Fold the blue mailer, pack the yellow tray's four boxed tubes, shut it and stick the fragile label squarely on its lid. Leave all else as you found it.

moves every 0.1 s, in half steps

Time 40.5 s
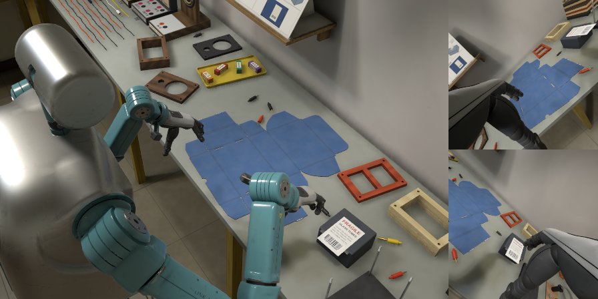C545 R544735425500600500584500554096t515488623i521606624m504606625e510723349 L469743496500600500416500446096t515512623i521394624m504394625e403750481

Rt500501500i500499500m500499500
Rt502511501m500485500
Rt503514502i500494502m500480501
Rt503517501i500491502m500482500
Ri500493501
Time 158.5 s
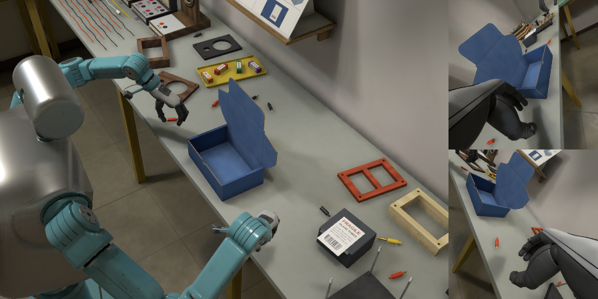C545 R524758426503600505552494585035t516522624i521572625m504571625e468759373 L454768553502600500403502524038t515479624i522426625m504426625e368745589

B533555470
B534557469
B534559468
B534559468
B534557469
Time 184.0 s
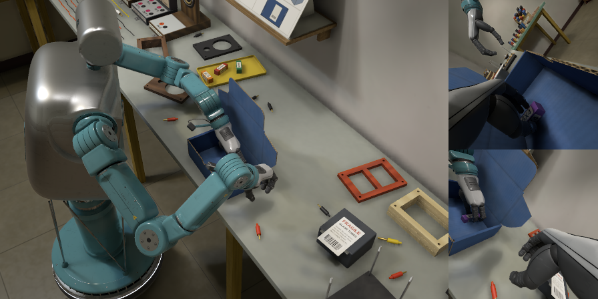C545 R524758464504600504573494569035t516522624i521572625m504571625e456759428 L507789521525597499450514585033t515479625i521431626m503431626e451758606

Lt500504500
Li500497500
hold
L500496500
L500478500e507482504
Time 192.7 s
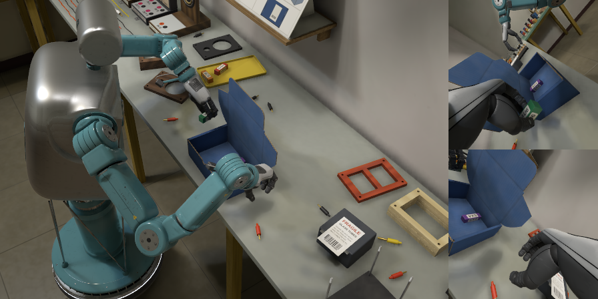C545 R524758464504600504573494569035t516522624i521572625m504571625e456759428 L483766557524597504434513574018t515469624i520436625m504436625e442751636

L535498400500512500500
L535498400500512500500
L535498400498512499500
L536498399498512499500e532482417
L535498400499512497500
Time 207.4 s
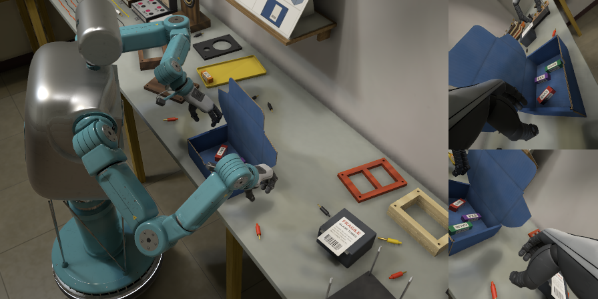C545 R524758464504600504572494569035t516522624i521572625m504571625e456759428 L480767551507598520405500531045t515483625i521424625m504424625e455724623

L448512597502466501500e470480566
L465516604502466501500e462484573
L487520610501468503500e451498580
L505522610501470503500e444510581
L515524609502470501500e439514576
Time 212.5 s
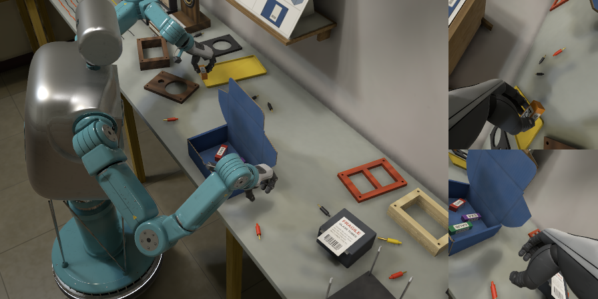C545 R524758464504600504573494569035t516522624i521572625m504571625e456759428 L477765619495598520403500476018t515470625i522437625m504437625e416722664

L491504397500538500500
L492506395499538502500t502489497i499507498m501504499
L492506395499538502500
L491504397498538499500e560496453
L494502399498538499500e559494448
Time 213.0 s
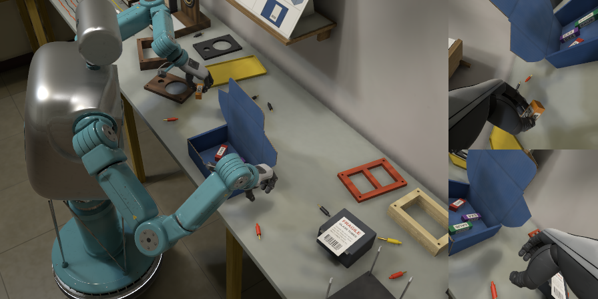C545 R524758464504600504573494569035t516522624i521572625m504571625e456759428 L475766589503598521401500514017t516470625i521437625m504437625e432722654

L497502398500538500500e559496448
L504502397499538502500e557500442
L512500399497536501500e552502440
L519498401498536499500e547502439
L523498401498538499500e542500436
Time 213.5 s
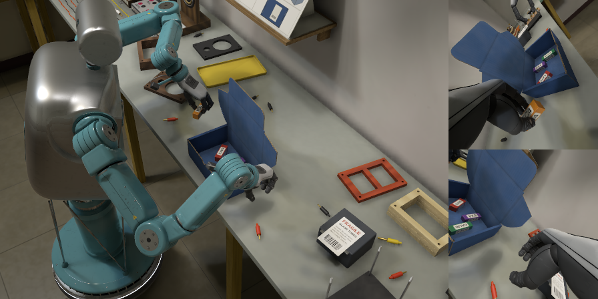C545 R524758464504600504573494569035t516522624i521572625m504571625e456759428 L476766564509598519410500544017t516470625i521437625m504437625e447721638

L531496403500540500500
L535496403500538500500
L538494402498538499500
L538496402498538499500
L539500405498538499500
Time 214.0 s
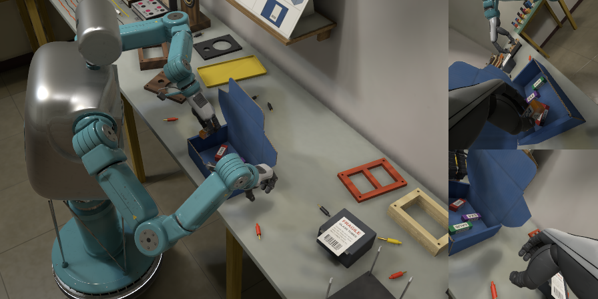C545 R524758464504600504573494569035t516522624i521572625m504571625e456759428 L486765536515598515433499574017t516470625i521437625m504437625e456722620

L535510412498536499500e519506433
L526538437498526499500
L517566466498514499500
L507586488
L504588497
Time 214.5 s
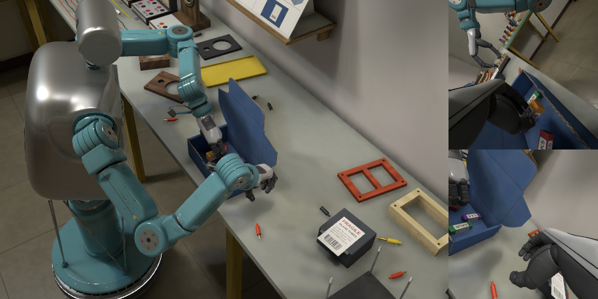C545 R524758464504600504573494569035t516522624i521572625m504571625e456759428 L492777521518598511449500586017t516470625i521437625m504437625e459729609

L500572500
L500552500
L499528502
hold
hold
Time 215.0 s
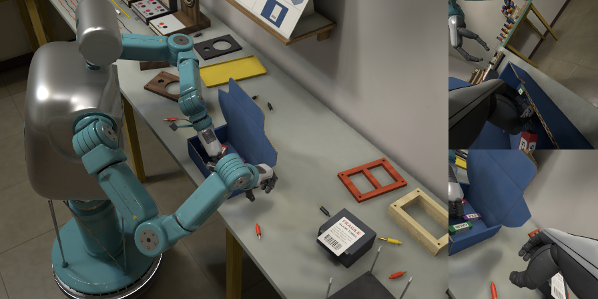C545 R524758464504600504573494569035t516522624i521572625m504571625e456759428 L491789521518598511449500586017t516470625i521437625m504437625e458737608

hold
Lt500494499i500504499m500502499
Lt501500500i500501500m500501500
Lt500501500i500499500m500499500
Lt500501500i500498500m500498500
Lt500501500i500497500m500497500
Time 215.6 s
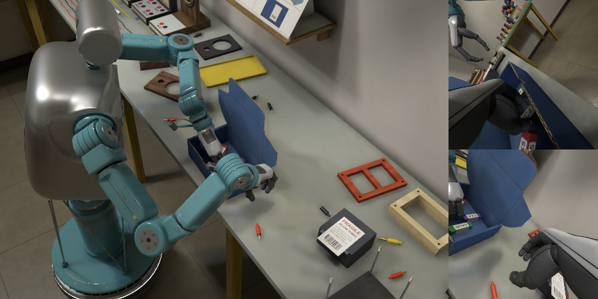C545 R524758464504600504573494569035t516522624i521572625m504571625e456759428 L491789521518598511449500586022t516472625i521435626m504436625e458737608

Lt500502500i500497500m500497500
Lt499508500i500492500m500492500
Lm500492500
hold
hold
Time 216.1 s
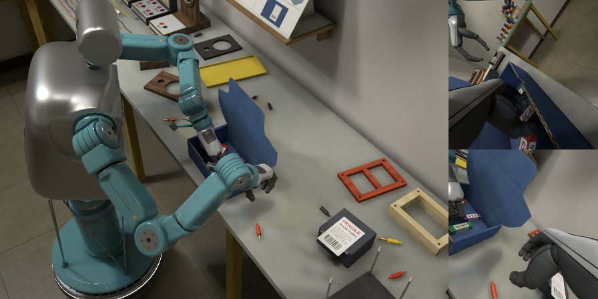C545 R524758464504600504573494569035t516522624i521572625m504571625e456759428 L491789521518598511449500586037t515479625i521427626m504427626e458736608

hold
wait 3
L500492500
L500480500e503482499
L500460500e504470500
L500438500e504460500
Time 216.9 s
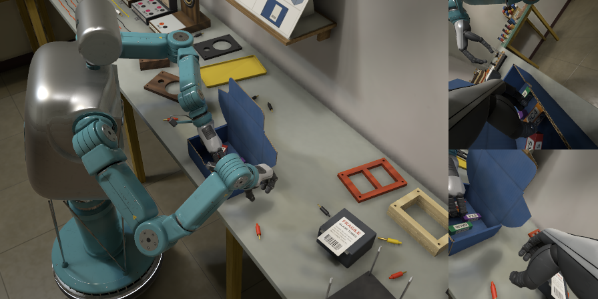C545 R524758464504600504573494569035t516522624i521572625m504571625e456759428 L491783521518598511449500586038t515480625i521427626m504426626e458733609

L500422500e504454500
L500414500e503450499
L500420500e501454498
L500434500
L500458500
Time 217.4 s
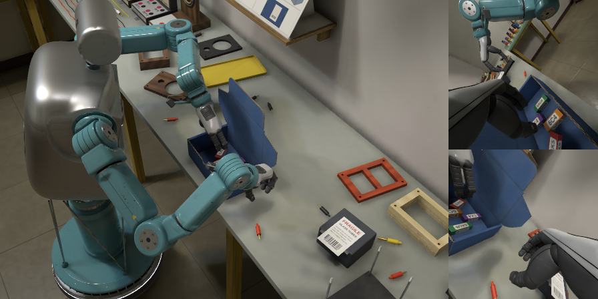C545 R523758464504600504572494569035t516522624i521572625m504571625e456759428 L491763521518598511449500586038t515480625i521427626m504426626e459722609

L501482498
hold
L500500500
hold
B499498501
B496491505
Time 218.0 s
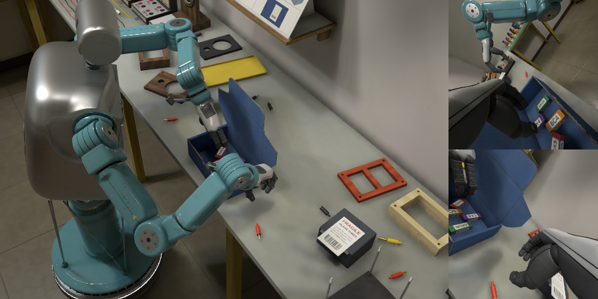C545 R524758464504600504572494569035t516522624i521572625m504571625e456759427 L491762521518598511449500586038t515480625i521427626m504426626e459720608

B493480511
B489469517
B486460522
B483453526
B482447529
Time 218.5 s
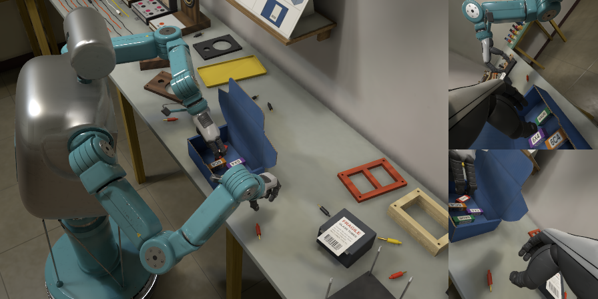C545 R526758455504600504567494574035t516522624i521572625m504571625e461759415 L490762509517598512442500582038t515480625i521427626m504426626e451720595

B480442532
B479439533
B479438534
B479438534
B480441533
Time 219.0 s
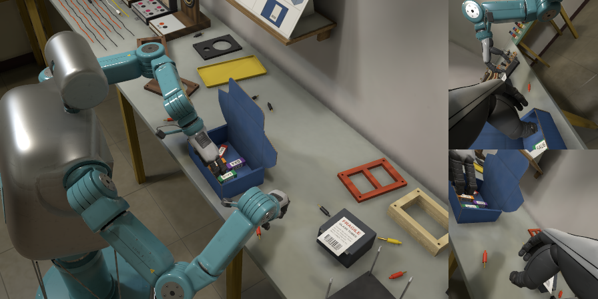C545 R533758439503600505557494582035t516522624i521572625m504571625e473759392 L489762488515598514432500573038t515480625i521427626m504426626e440720570

B481445530
B483451527
B485459523
B488467518
B492477513
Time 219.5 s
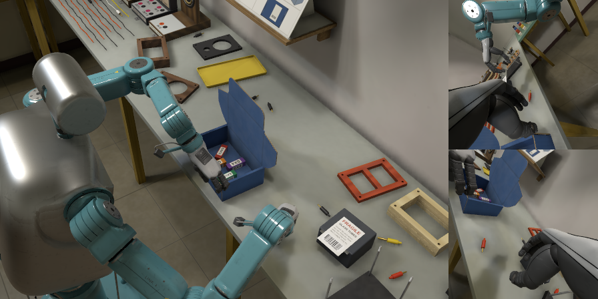C545 R538758430503600505549494587035t516522624i521572625m504571625e483759375 L490762475514598515426500567038t515480625i521427626m504426626e434720549

B496487508
hold
hold
hold
hold
hold
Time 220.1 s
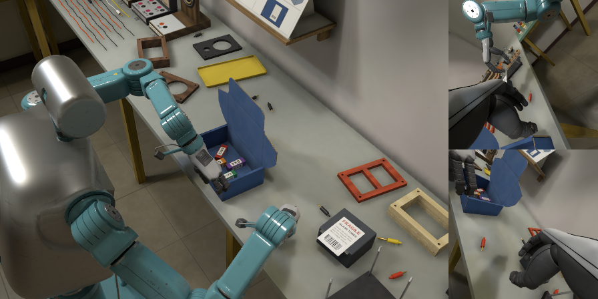C545 R539758429502600505548494587035t516522624i521572625m504571625e485759374 L491762474514598516425500566038t515480625i521427626m504426626e433720547

R488484525504504497500t500495500i500506500m500506500 L494502519492490502500t500502500i500498500m500499500
R476468551507510492500t500494500 L489504540482478504500
R467456576510516490500 L487504552477472504500
R461450586513518489500 L485504551476470503500
R460446590513518489500 L485504551475470504500
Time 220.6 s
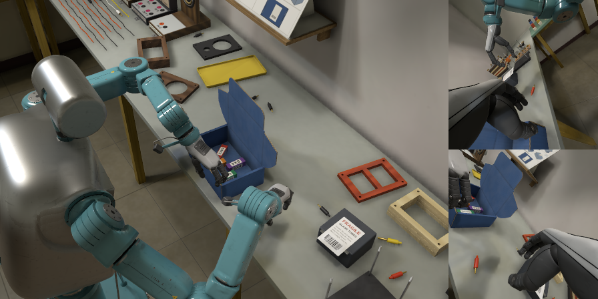C545 R533750443510599511556485581046t515516624i521577625m504577625e488759379 L488763482510599503414507551041t515481625i521425626m504425626e427725557

R460446590511518488500 L484506553475470504500
R460446590512518486500 L486506554477470505500
R460446590514518487500e531472563 L484506553477470505500
R459446591514518487500e532466570 L484504553475470504500
R459446591513516489500e530456574 L483506555475470504500
